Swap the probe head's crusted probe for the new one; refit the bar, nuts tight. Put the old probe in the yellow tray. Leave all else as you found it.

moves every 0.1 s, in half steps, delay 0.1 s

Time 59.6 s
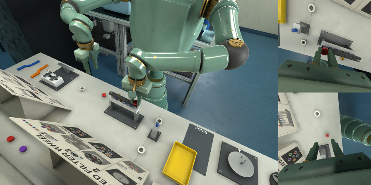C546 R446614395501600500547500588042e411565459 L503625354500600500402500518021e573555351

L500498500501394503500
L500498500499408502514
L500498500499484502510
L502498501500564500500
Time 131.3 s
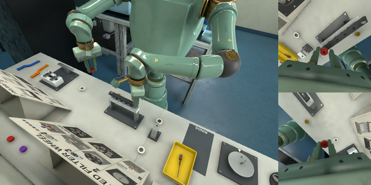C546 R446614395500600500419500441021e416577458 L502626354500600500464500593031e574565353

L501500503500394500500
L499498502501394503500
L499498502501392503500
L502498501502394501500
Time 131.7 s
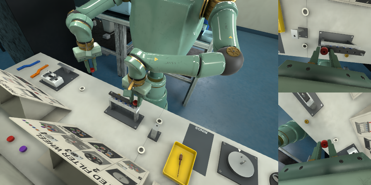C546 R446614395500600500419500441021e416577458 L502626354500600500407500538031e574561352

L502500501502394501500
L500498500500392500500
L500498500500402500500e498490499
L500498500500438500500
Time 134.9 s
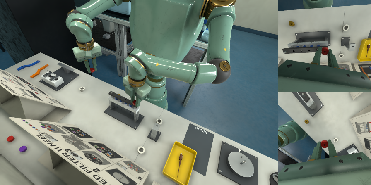C546 R446614394500600500419500441021e416577458 L502626354500600500555500417021e574579358

L500500504498608499500
L501500503498606499500
L501500503498592499514
L501500503498518499510e498508506
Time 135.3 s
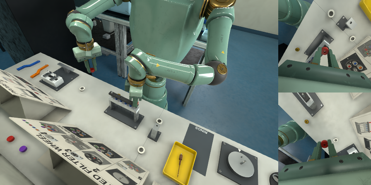C546 R446614395500600500419500441021e416577458 L502626354500600500478500402021e573582360

L502500501500436500500
L500498500500398500500
L500498500500392500500
L499500502502392501500
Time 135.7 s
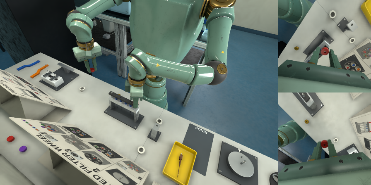C546 R446614395500600500419500441021e416577458 L502626354500600500524500403031e574579359

L502500501502394501500
L502498501500394500500e502490494
L500498500500394500500
L499500502500394500500
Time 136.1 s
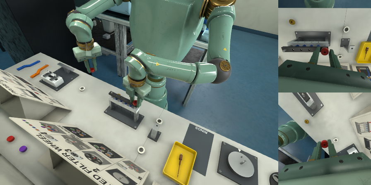C546 R446614395500600500419500441021e416577458 L502626354500600500587500450031e574576357

L499498502500392500500
L502498501501392503500
L502500501501394503500
L502500501502394501500
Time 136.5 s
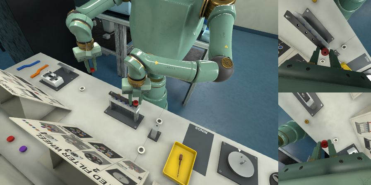C546 R446614395500600500419500441021e416577458 L502626354500600500596500530031e575572355

L500498500502392501500e498488495
L500498500500394500500
L501500503500394500500
L499498502502394501500
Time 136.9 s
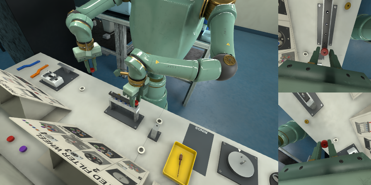C546 R446614395500600500419500441021e416577458 L502626354500600500544500590031e575569354

L500498500502392501500
L500498500502394501500
L501500503502394501500e501490498
L502500501500394500500
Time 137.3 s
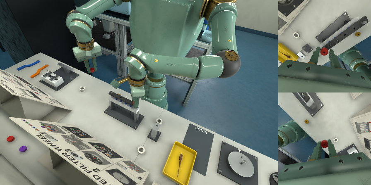C546 R446614395500600500419500441021e416577458 L502626354500600500464500593031e574566353

L502500501500394500500
L500498500501394503500
L500498500501394503500
L502500501502394501500
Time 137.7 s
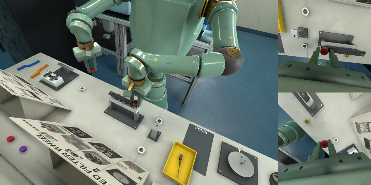C546 R446614395500600500419500441021e416577458 L502626354500600500407500538031e574562352

L499498502500392500500
L499498502500394500500
L502498501502400501500
L502500501502438501500
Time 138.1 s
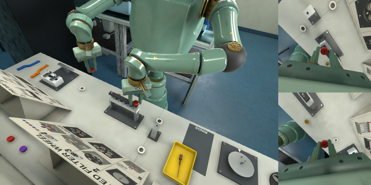C546 R446614395500600500419500441021e416577458 L502626354500600500409500459031e573557351

hold
hold
L500498500500500500469
hold
